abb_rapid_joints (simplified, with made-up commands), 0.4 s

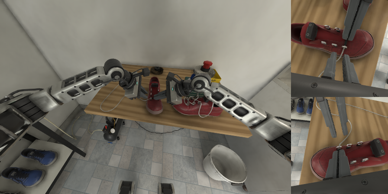R joints 47 39 -52 106 -103 58 -49, 474 -37 81, 26 72 -65, 93 -1 36, 2. L joints 63 34 -66 106 -114 69 -31, 481 23 89, 30 -49 -82, -94 1 -35, 15. Torso joints 406. Base. Camera 121 4 431, 71 3 -71, 5 -100 0
T_ROB_R: MoveAbsJ [47.0,39.1,-52.3,106.1,-103.2,57.5,-49.1], v10, fine, tool0;
T_ROB_R: g_MoveTo 1.6;
T_ROB_L: MoveAbsJ [62.8,33.7,-65.7,106.0,-114.0,68.8,-30.6], v10, fine, tool0;
T_ROB_L: g_MoveTo 15.0;
Set_torso [405.9];
Set_base [0.0,0.0,0.0];

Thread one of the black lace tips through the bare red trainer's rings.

T_ROB_R: MoveAbsJ [44.2,45.7,-49.2,113.7,-103.1,56.4,-41.8], v100, fine, tool0;
T_ROB_R: g_MoveTo 0.0;
T_ROB_L: MoveAbsJ [60.6,42.0,-55.6,102.1,-93.4,62.8,-49.2], v200, fine, tool0;
